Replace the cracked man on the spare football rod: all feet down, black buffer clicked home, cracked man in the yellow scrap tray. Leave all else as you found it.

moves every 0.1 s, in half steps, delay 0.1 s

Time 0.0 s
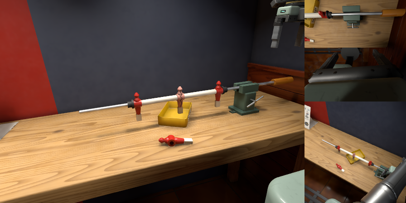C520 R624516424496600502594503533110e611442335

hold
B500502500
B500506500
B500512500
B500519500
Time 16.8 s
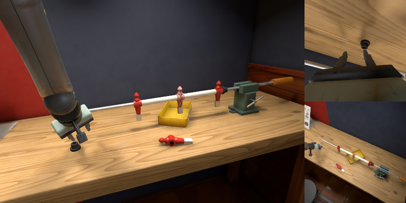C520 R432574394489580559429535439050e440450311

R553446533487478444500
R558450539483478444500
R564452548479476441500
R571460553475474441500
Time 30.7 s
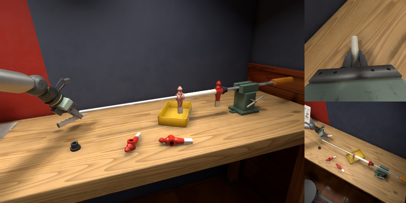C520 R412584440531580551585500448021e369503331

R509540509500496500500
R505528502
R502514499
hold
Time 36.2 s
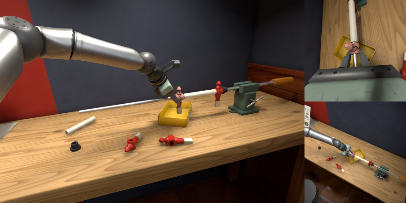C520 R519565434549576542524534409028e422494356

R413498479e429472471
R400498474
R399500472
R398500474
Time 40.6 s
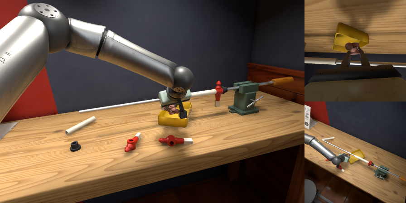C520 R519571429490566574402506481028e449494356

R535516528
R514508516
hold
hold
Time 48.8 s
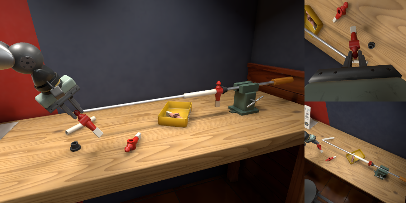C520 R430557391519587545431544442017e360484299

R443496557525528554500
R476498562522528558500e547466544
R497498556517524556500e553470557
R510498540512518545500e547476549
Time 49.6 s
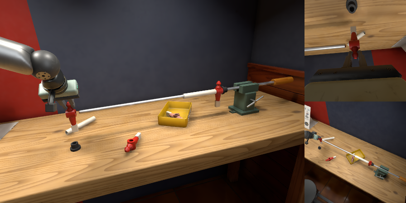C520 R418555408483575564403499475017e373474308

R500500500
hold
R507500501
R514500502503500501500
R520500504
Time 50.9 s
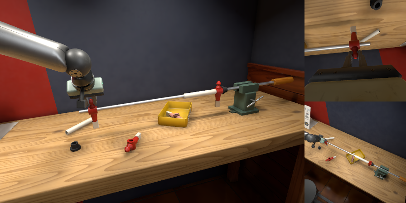C520 R443556415482574565403499475017e388476329

R603500527e569518563
R603498527e572520559
R602500526e574522556
R602500526e579524552
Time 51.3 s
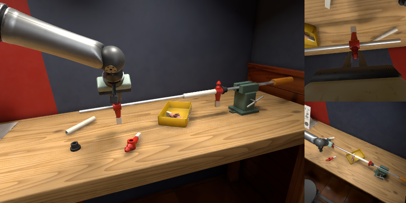C520 R463556420482574565403499475017e400480340

R602500526e581526546
R602498526e583528541
R602498526e587530537
R602500526e589532531
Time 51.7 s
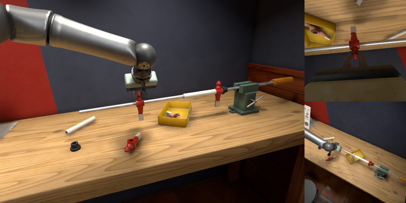C520 R485556426482574565403499475017e418485350

R600500526e590536527
R603498527e593538521
R598500525e594538514
R587500521e583536508
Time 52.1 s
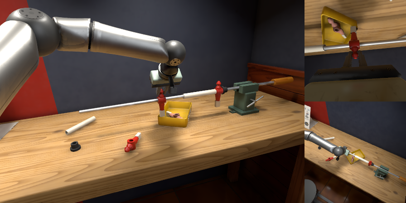C520 R511556433482574564403498475017e444496357

R570498518
R551500514
R532500507
R514500502
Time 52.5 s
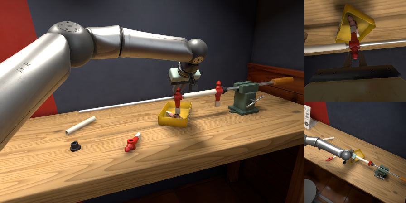C520 R524556436482574565403499475017e455500357

R503500501
hold
hold
R500500500500500500533
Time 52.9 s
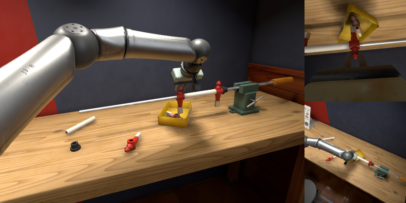C520 R526556437482574565403499475017e456501357

hold
hold
hold
R502494495
R504482485
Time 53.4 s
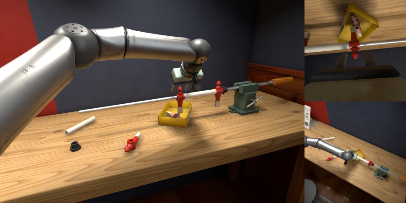C520 R526556437482574565403499475050e456501357

R503476479499496494500
R502476479500488485500
R485476478496476471500
R458474471489464457500
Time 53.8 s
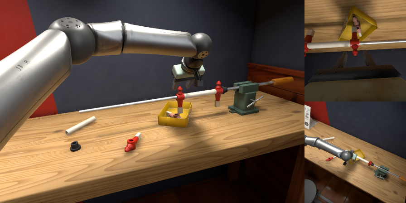C520 R527551433484575564404504471050e455498356

R430472473480458452500
R414476480470460454500e393488503
R404484493465462459500e396504504
R397492510466462465500e409514503
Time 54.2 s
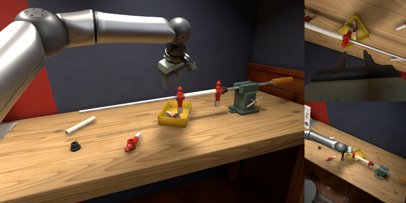C520 R514545427495587549422528443050e436493356

R399504520471464471500e421520501
R401514528479464474500e425522499
R400522531486460475500e425522495
R402528530492458477500e425520491
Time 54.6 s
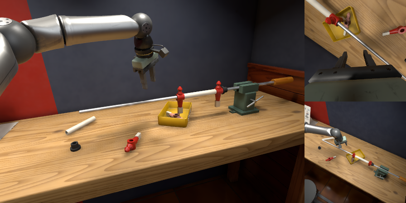C520 R488546432507595529454529416050e413498356

R404532527496456478500e423520485
R403538525501456478500e420520480
R403542523503454477500e420522475
R405544518503452477500e420522471
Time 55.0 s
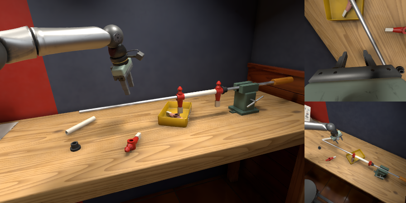C520 R467554437513594531490533406050e396502351

R407544512503452474500
R405546509503452472500
R404548507502452471500
R407548503502452471500
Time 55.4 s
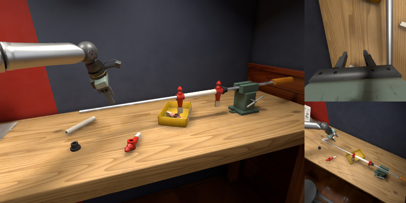C520 R448563440518591538527533409050e383506345

R407548499501454469500e429538451
R408548496499454465500e430548449
R407550494497454464500
R413548492495456465500
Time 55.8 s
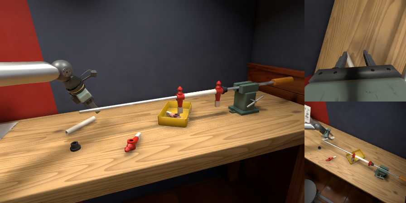C520 R424575440526584548568519430050e364517332

R428542492496462471500
R448532493496474478500
R472518497498486486500
hold
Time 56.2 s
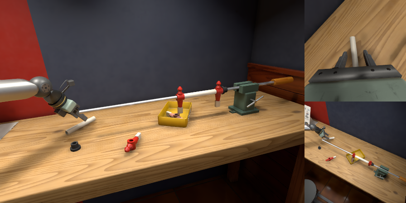C520 R411583438530580552585502448050e358523325

R500500500500498500500
hold
R500500500
R502506504
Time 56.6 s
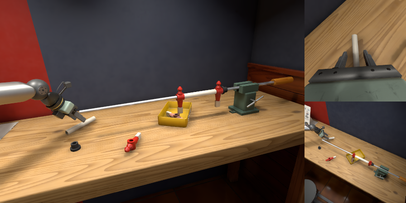C520 R410584438530580552587500450050e357524325

R504514509
R509524516
R511530519
R513528518
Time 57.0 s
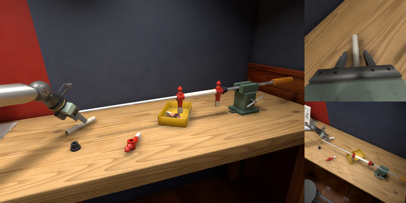C520 R411587440530580552587500450050e358525327

R507520515
R506514508
hold
hold
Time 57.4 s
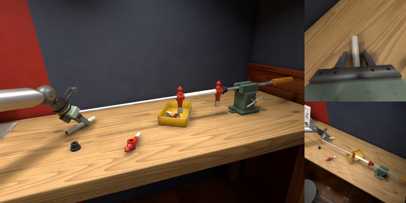C520 R413592443530580552587500450050e361528330

hold
R500500500500500500460
R500500500500500500460
R500500500500500500467
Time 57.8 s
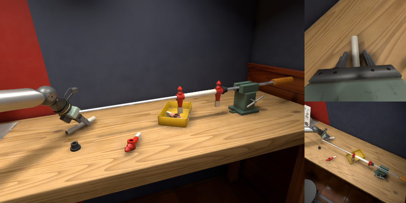C520 R413592443530580552587500450032e360528330

hold
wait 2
R500488500e500498500
R499474498500502500500e499492498
R493458490501506502500e492484488
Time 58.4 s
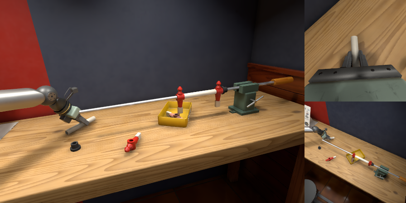C520 R413591443530580552587500450022e360528330

R486446475502510504500e484478474
R475434456502512504500e470476454
R465432439502512504500e463472438
R458440424503518503500
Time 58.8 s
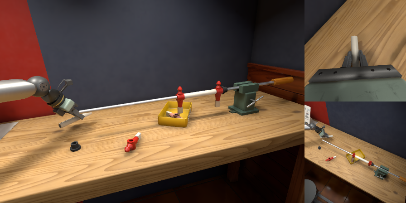C520 R409577436532580551583503444022e354521320

R461452415504526505500
R474462406509538509500
R493472404515554513500
R515478418519564513500
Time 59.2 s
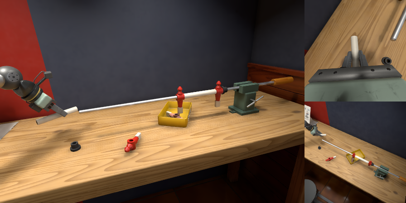C520 R402567416539579547566512426022e346522302

R533482438521566512500
R533488463518552509500
R523494483511534504500e499534507
R514498496505518502500e501520506
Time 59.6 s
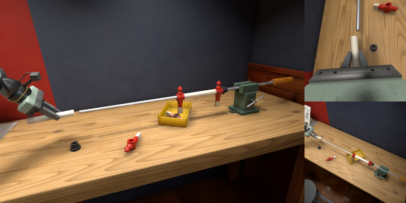C520 R408563404551577539529528408022e344530299

Re501504502
R500500500
hold
hold
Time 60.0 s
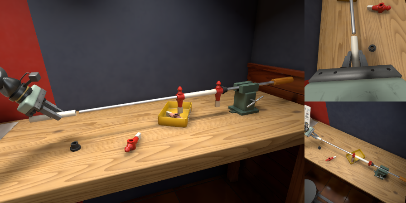C520 R409563404552576538524529408022e344530299

hold
R507500501
R514500502
R522500505
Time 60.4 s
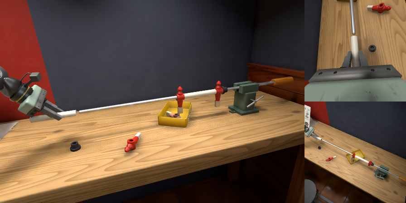C520 R410563405552576538524529408022e344530299

R527500505
R533500509
R540500510
R563500517
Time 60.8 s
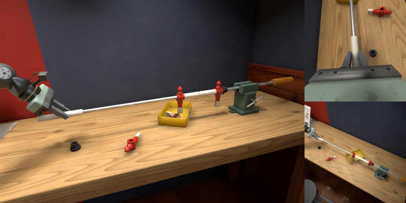C520 R416564406552576538524529408022e345529303

R586500524
R600500526e533482566
R602500526e539482570
R605500526e543480568
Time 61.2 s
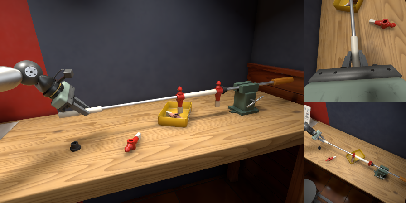C520 R436564411552576538524529407022e351524314

R605500526e550480570
R603500527
R603500527
R605500526
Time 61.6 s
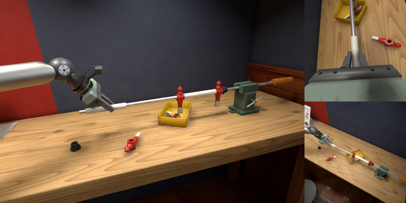C520 R462564418552576538524529407022e365518334

R606500528e570488565
R603500527e572494561
R603500527e576490555
R603500527e582494553
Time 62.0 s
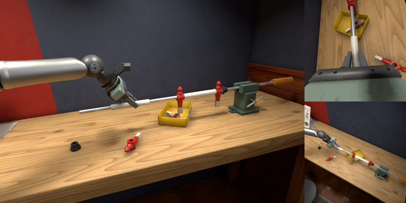C520 R485564425552576538524529407022e382516348

R600500526e584498549
R590500522
R575500518
R552500513
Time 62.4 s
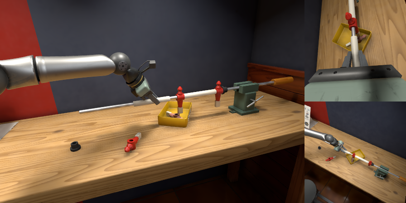C520 R503564430552576538524529408022e396516356

R533500509
R515500504
hold
hold
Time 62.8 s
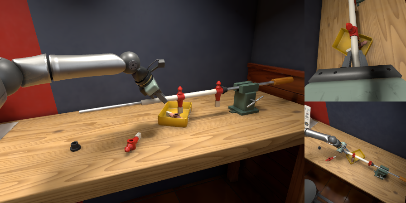C520 R509564431552576538524529408022e403515359

R499500498500500500528
hold
hold
hold
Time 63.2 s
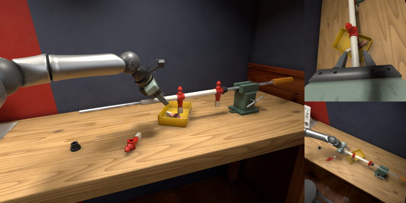C520 R509564431552576538524529408050e403515359

R498498501
R493490494
R486480489
R483476488506506504500
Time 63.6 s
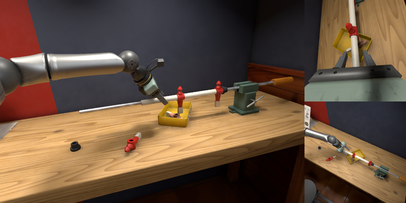C520 R508562430552576538524529408050e403515358

R481478487511512510500
R472478473523526520500
R463476458534538531500e461468472
R452480445541546536500
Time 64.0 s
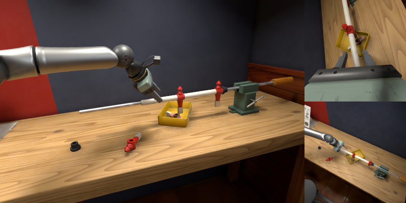C520 R503557425549577541507544410050e398510355

R447488434541550541500
R446498426540550543500
R447510423538550544500
R447524423537550547500e461460450
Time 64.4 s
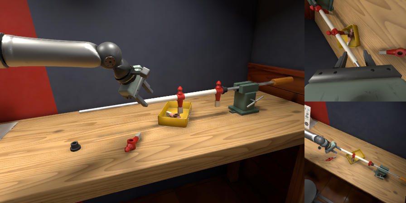C520 R490556408541577549453564439050e385497342

R449536427535550548500e468466455
R456548432533548548500e481468465
R462556441532548549500e495470476
R467560453530550550500e508476490
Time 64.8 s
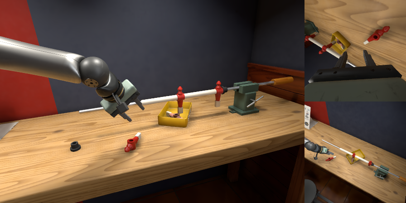C520 R480566393532577556415549481050e380490334

R472562464529550553500e519480502
R479560474526546552500e531484514
R484552485523542549500e537486518
R490536493515532537500e534488515
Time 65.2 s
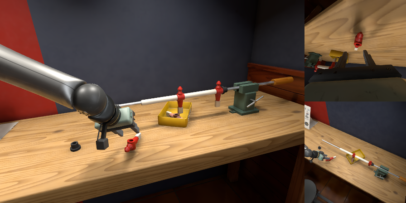C520 R475578387523575562403512522050e386487336

R496520500509520524500e525492511
hold
R500502500502502504500
R500500500
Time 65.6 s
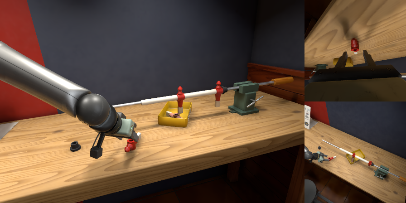C520 R474581387520575563405500531050e389485338

hold
R501502502
R503510505
R503522512
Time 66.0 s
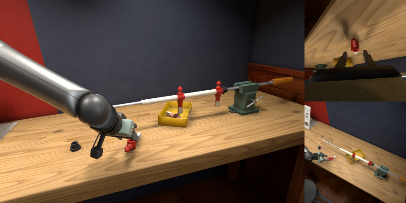C520 R475582387520575563405500531050e389486339

R505530515
R505532515
R506528513e500530520
R504520509e498522514
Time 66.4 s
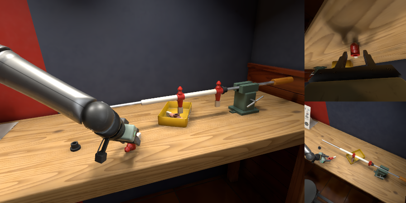C520 R475588390520575563405500531050e390491342

R503510505e499512507
hold
hold
hold
R500500500500500500460
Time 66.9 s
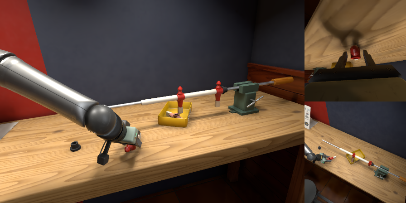C520 R476590391520575563405500531050e390494344

R500500500500500500460
R500500500500500500471
hold
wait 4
R500488500
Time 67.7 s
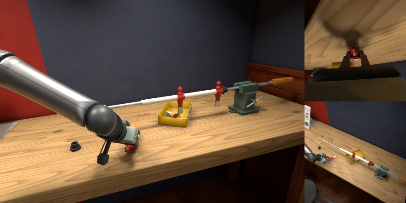C520 R476590391520575563405500531029e390494344

R498478501499498498500
R494474501495492489500
R485474500489484476500
R468464502480472461500e433502451
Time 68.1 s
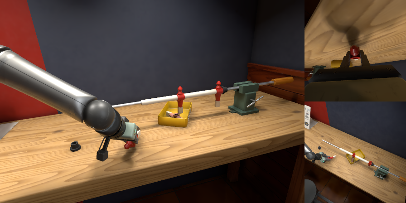C520 R475586391521575562404504528029e389491342

R450454501473462451500e413504430
R432452501469458448500e409500412
R421458501465456448500e421494404
R412464501465458452500e433490403
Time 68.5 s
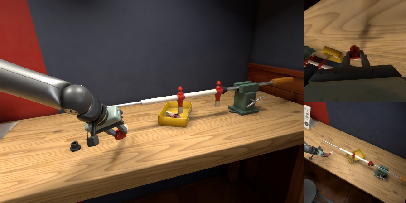C520 R462576391533578554410543492029e368490321

R406468502466460456500e440500404
R404476502466462460500e439526416
R401482506465462463500e434562429
R404488511463462462500e438580443
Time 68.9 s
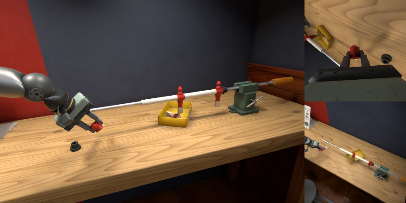C520 R444570391542578546433561458029e358492306

R406492517460462461500
R420494526454460462500
R435494535450456464500
R458492542448456464500
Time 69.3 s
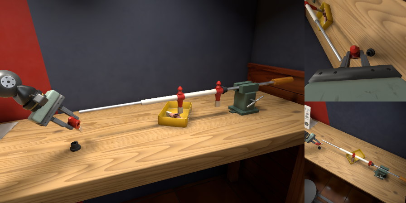C520 R422567396554576535475554420029e347510298

R475490542447456467500
R493490538446458470500
R505492531449462475500
R507494519461472483500
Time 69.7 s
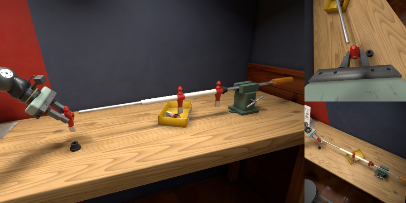C520 R417565405564573523514518403029e350511308

R505496506475482489500
R503498501489492494500e501508506
hold
hold
